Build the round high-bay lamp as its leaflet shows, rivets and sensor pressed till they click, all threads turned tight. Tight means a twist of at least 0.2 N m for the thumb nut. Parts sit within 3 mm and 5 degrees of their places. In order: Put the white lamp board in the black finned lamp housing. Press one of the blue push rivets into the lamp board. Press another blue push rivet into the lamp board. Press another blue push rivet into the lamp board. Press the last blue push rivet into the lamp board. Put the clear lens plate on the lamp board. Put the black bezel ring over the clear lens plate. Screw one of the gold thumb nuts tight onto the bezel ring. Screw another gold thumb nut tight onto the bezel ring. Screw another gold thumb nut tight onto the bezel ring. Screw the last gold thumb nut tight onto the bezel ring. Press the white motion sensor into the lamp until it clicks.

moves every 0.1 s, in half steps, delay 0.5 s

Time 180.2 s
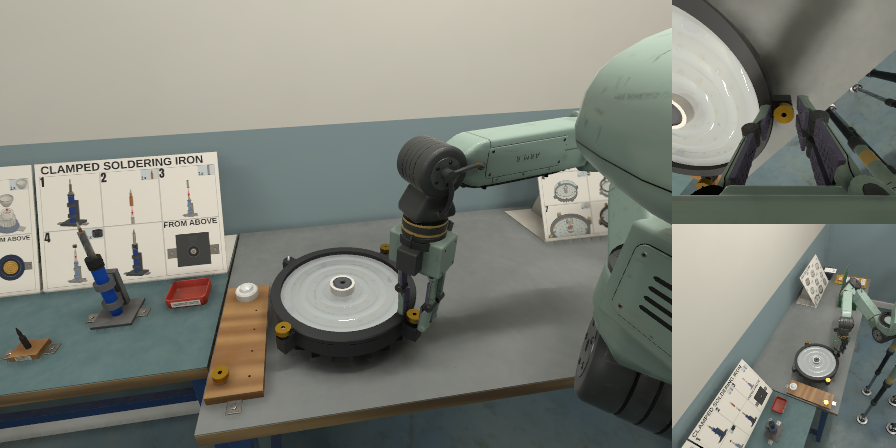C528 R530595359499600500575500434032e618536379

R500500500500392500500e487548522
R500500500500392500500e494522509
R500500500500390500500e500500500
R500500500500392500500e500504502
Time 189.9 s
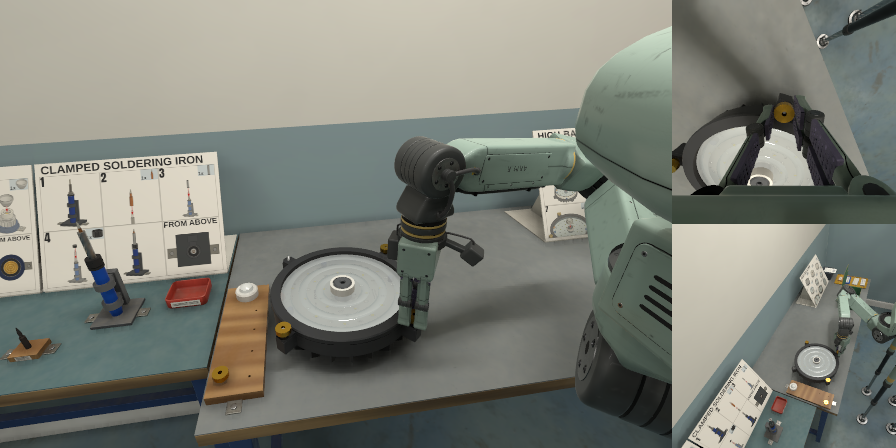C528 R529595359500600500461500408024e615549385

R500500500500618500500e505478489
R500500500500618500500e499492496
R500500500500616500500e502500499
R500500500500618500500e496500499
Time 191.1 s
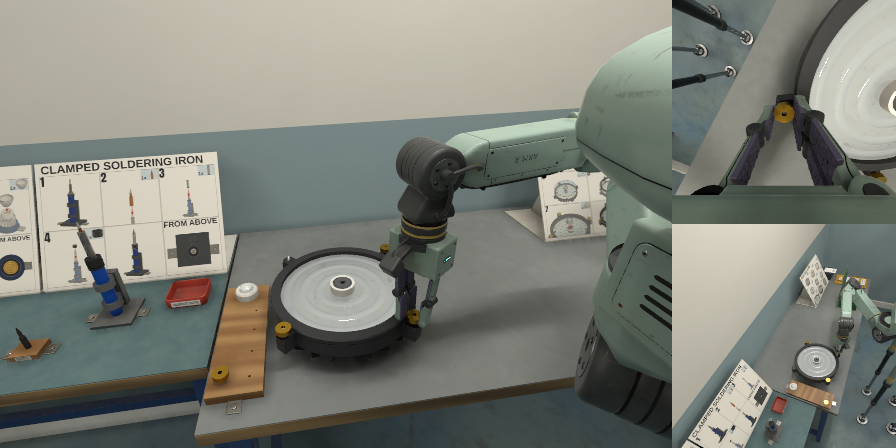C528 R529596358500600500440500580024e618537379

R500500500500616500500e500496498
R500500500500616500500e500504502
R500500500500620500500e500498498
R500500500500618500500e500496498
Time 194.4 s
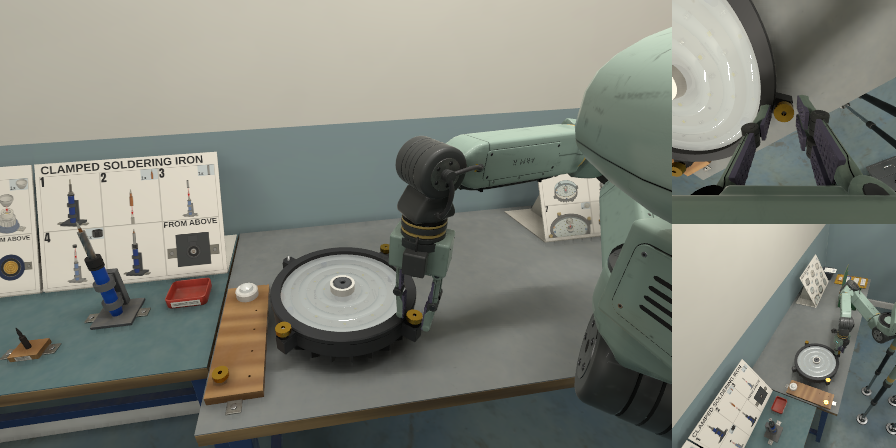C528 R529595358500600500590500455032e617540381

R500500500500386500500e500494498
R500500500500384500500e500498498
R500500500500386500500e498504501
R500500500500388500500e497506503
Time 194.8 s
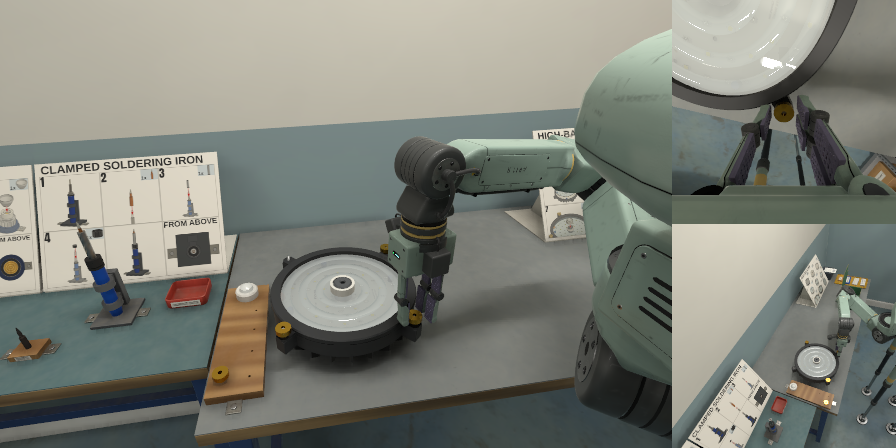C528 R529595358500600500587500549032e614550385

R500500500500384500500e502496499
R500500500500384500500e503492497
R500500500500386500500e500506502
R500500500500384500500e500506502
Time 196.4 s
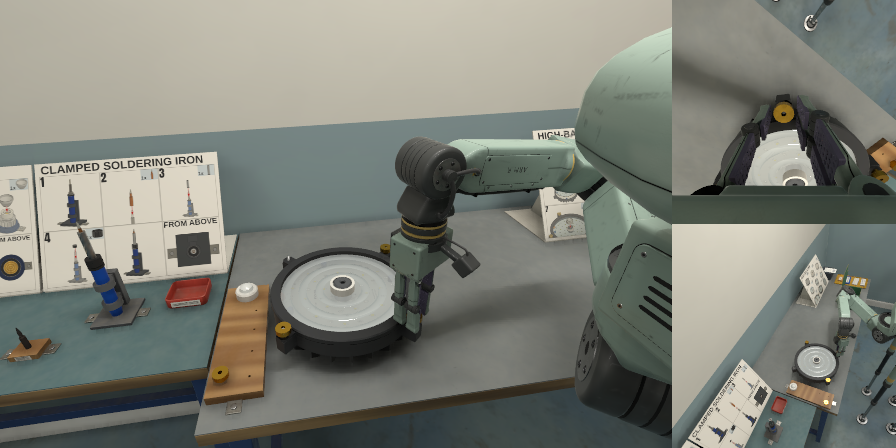C528 R529595358500600500433500426032e614550385

hold
R500500498500518500493
R500500498500564500504
R500500498500604500500e515438473
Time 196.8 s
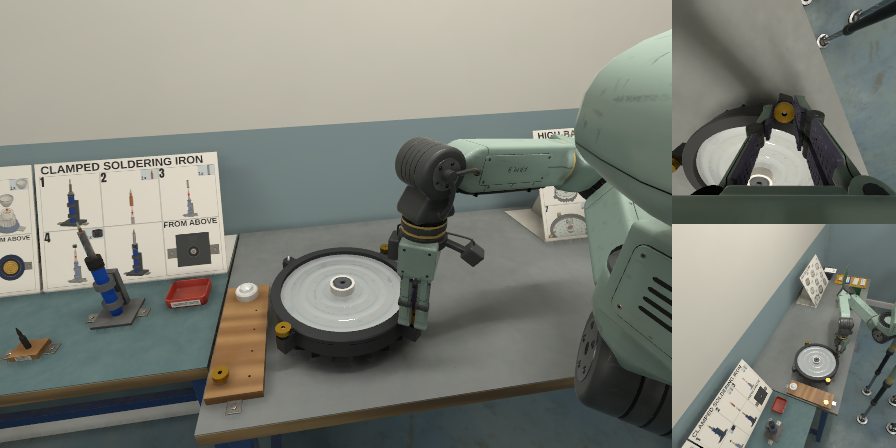C528 R529596359500600500461500408024e615549385

R498500500500618500500
R498500500500618500500e507456479
R498500500500618500500e502496499
R500500500500620500500e500504502
R500498500500620500500e500496498
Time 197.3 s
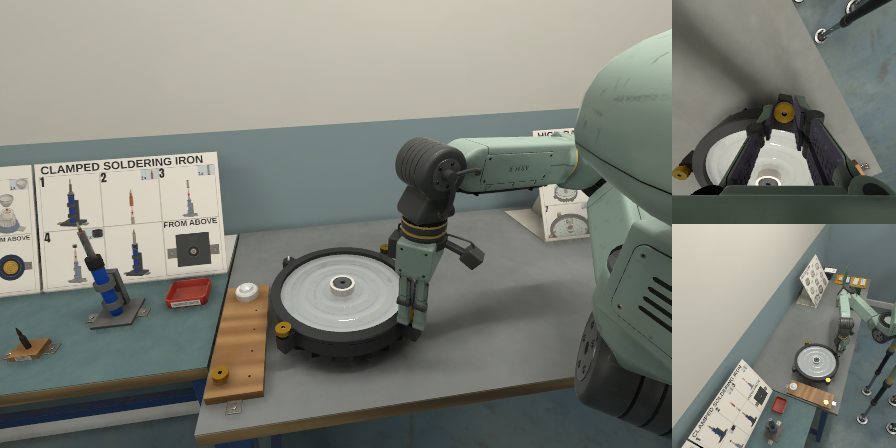C528 R529596359500600500443500418024e615546384

R498498500500616500500e500498500
R498498500500618500500e501502502
R500498500500616500500e503494497
R500498500500618500500e502498499
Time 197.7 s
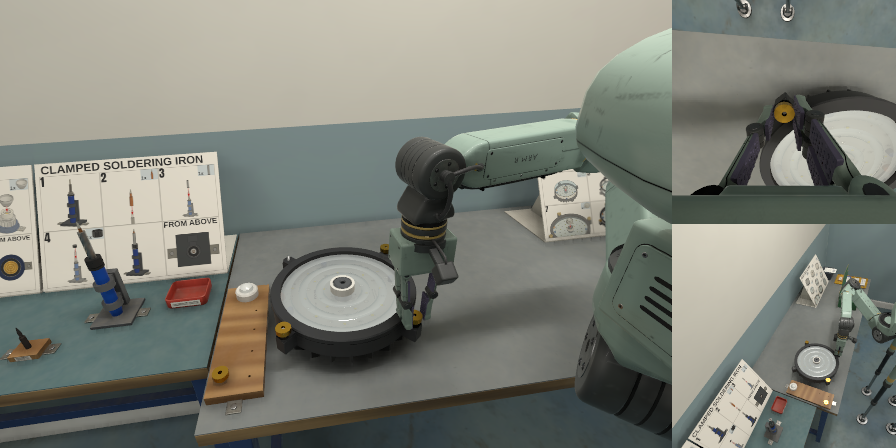C528 R529596358500600500400500491024e617537380

R500498500500620500500e500502500
R500498500500618500500e499508504
R500498500500618500500e500500500
R500498500500618500500e500500500
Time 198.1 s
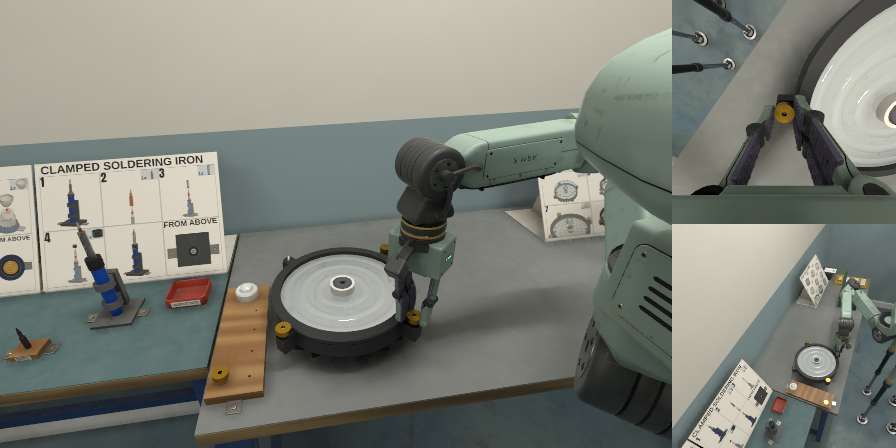C528 R529596358500600500431500572024e617537380

R500498500500620500500e498500500
R500498500500616500500e499496498
R500498500500618500500e499496498
R500498500500618500500e498500500
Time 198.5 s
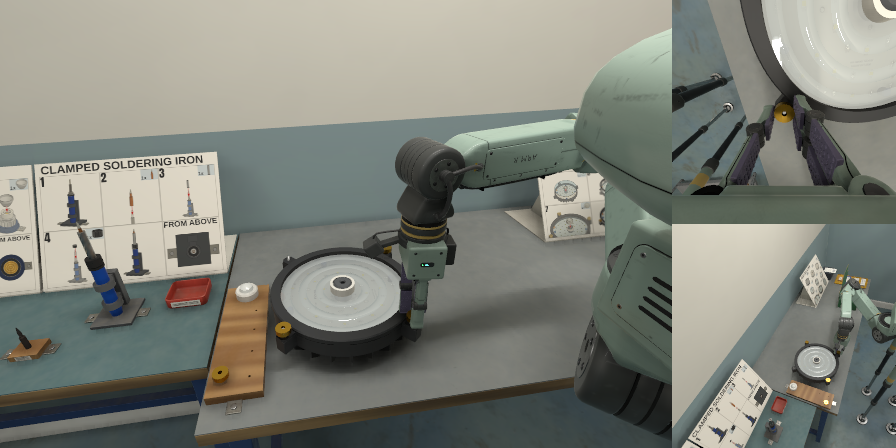C528 R529596358500600500502500600024e617538380

R500498500500618500500e499494498
R500498500500616500500e499490496
R500498500500618500500e498498500
R500498498500616500500e500482490
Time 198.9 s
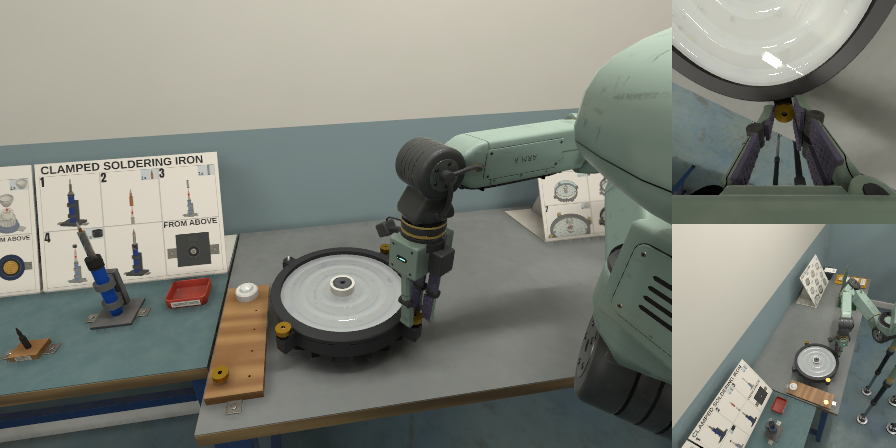C528 R529596358500600500585500553024e617537379

R500498498500598500500
R500498498500554500500
hold
hold
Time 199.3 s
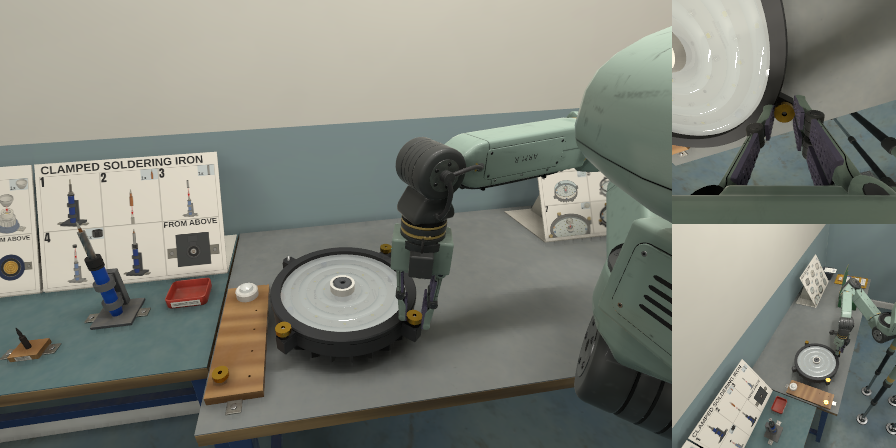C528 R529596359500600500594500467024e618536379

R500498498498500500510
R500498498498500500508
hold
hold
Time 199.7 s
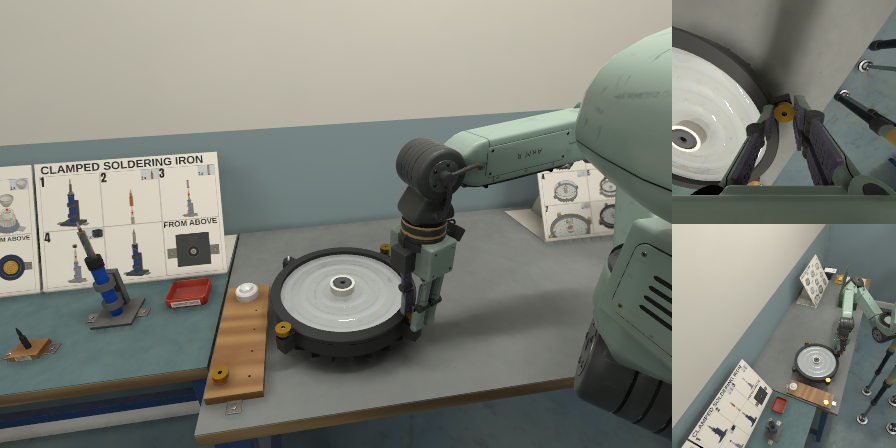C528 R529596359500600501554501416024e618531376

R500500502500498500500
R500500502500486500500
R500502500500470500500e499524514
R500502500500438500500
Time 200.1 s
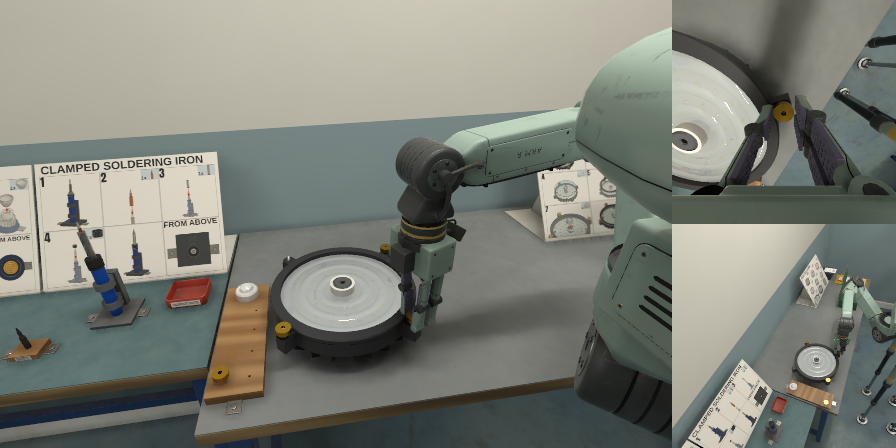C528 R529596358500600500552500415030e618531376

R500500500500404500500
R500500500500388500500e486566534
R500500500500384500500
R500500500500382500500
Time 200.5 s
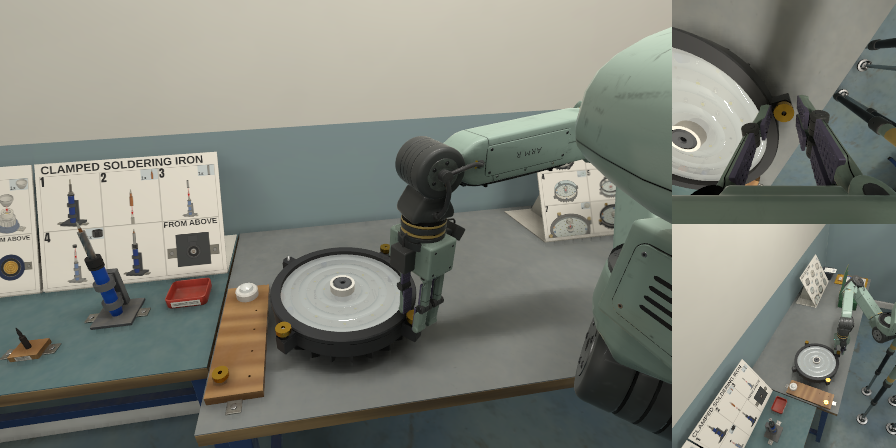C528 R529595359500600500556500417032e618531376

R500500500500382500500e489530514
R500502500500384500500e500498500
R500500500502384500500e501490496
R500500500502380500500e500498500
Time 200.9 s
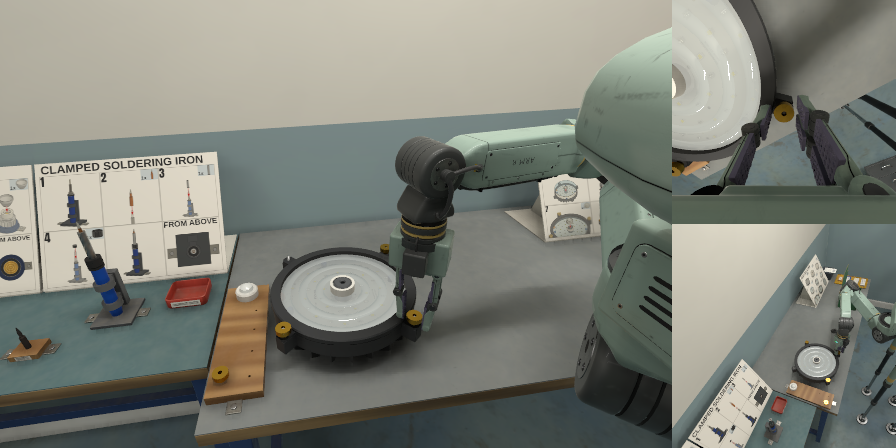C528 R529596359500600500590500457032e616543382

R500500500500384500500e500496498
R500500500500382500500e498504501
R500500500500384500500e497508503
R500500500500384500500e500496498
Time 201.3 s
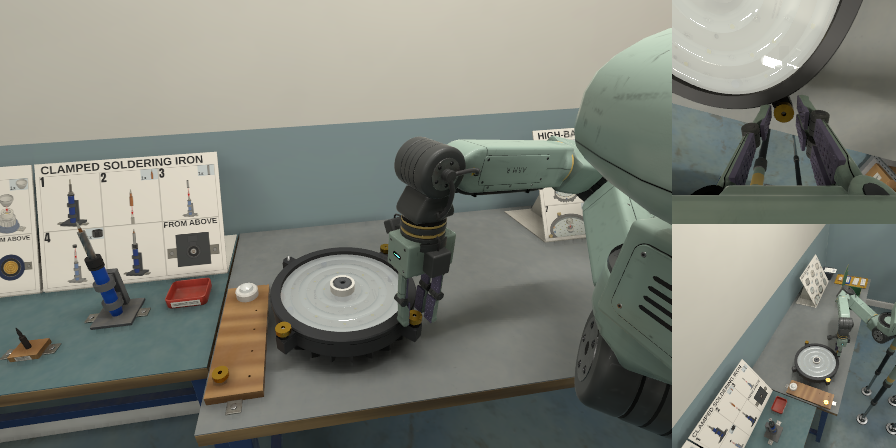C528 R529596359500600499586500552032e614550385

R500500500500380500500e501492496
R500500500500384500500e500502500
R500500500500382500500e500500500
R500500500500382500500e498504501
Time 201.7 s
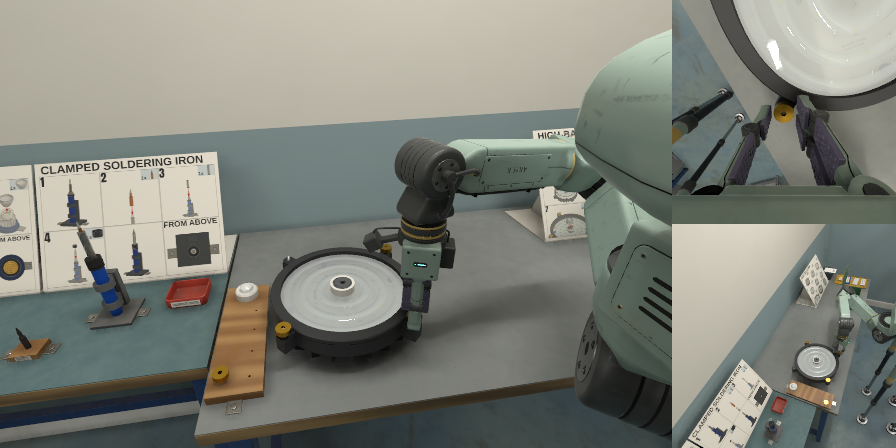C528 R529596359500600500513500599032e614550385

R500500500500384500500e498504501
R500500500500382500500e500496498
R500500500500382500500e500496498
R500500500500384500500e498504501
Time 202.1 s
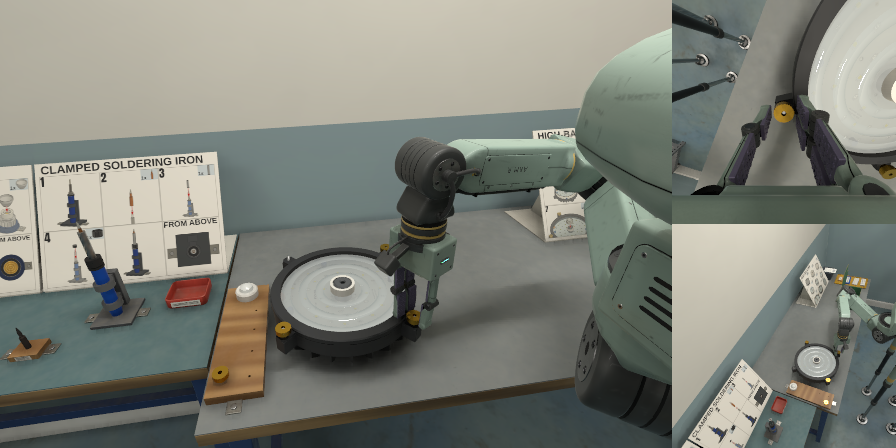C528 R529596358500600500431500573032e614550385

R500500500500382500500e502496499
R500500500500384500500e498502501
R500500500500388500480e500504502
R500500502500422500500
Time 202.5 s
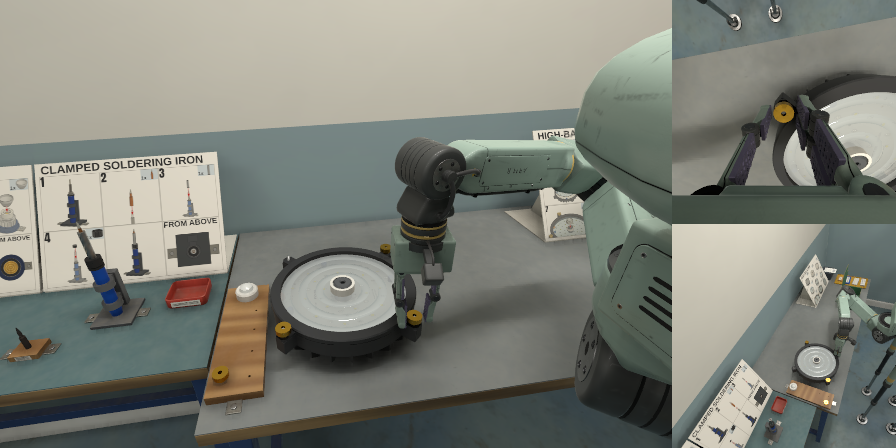C528 R529596359500600500400500492032e614550385

R500500500500468500500
hold
R500500500
hold
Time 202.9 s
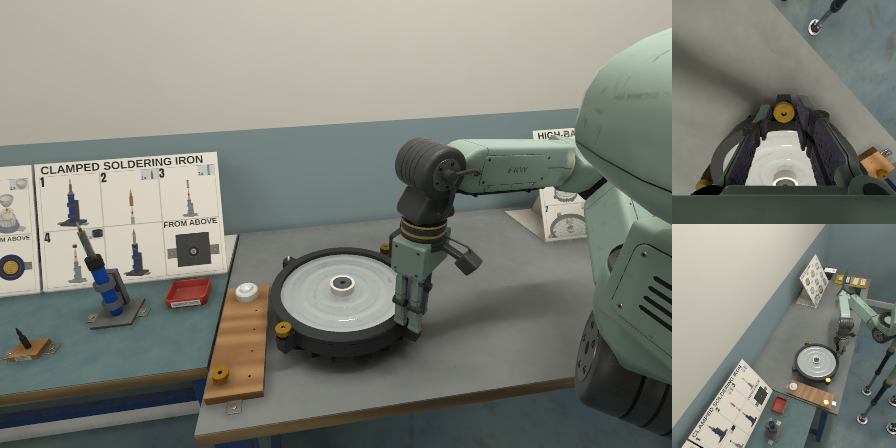C528 R529596358500600500443500418032e614550385

R500500500500502500500
R500500500500538500500
R500500500500586500500e514446477
R500500500500608500500
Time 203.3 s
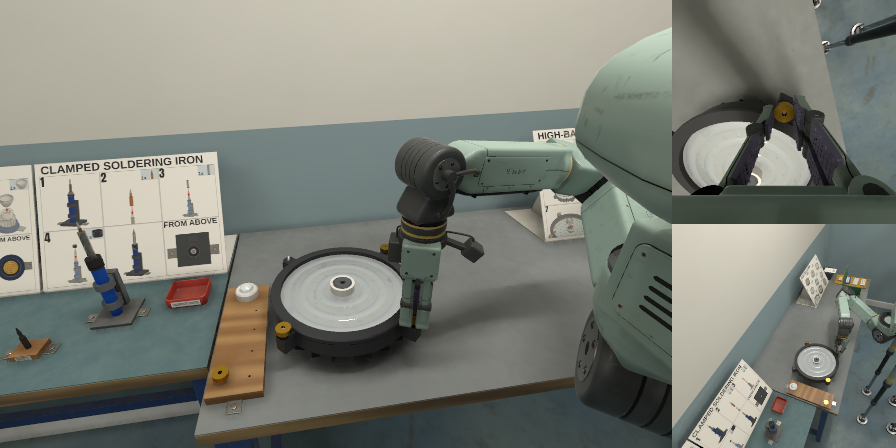C528 R529596359500600500474500403024e614552386

R500500500500612500500
R500500500500614500500e505462481
R500500500500614500500e500484492
R500500500500616500500e497490495
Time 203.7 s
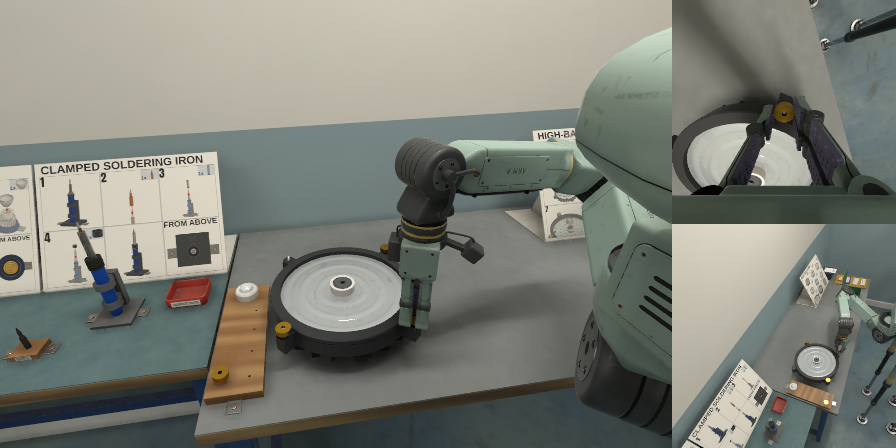C528 R529596359500600500463500407024e615550385

R500500500500614500500e498502501
R500500500500614500500e497506503
R500500500500616500500e499494498
R500500500500614500500e497494497
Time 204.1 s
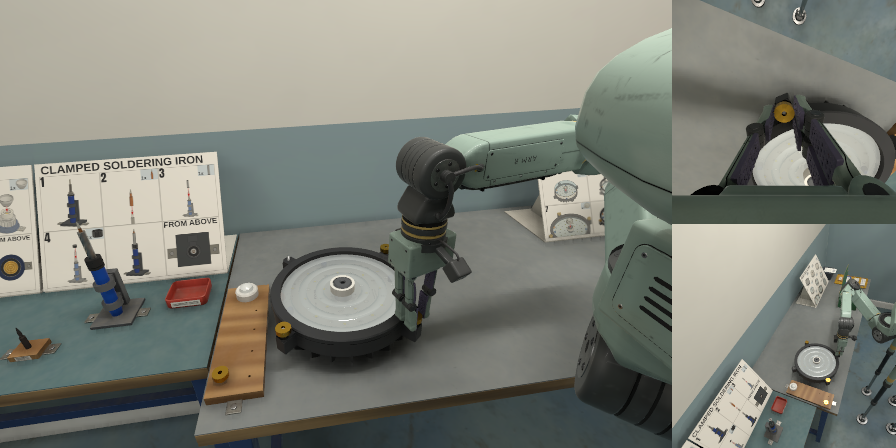C528 R529596359500600500406500465024e618538380

R500500502500616500500e498502501
R500500502500614500500e498498500
R500500502500616500500e498502501
R500500502500614500500e497508503
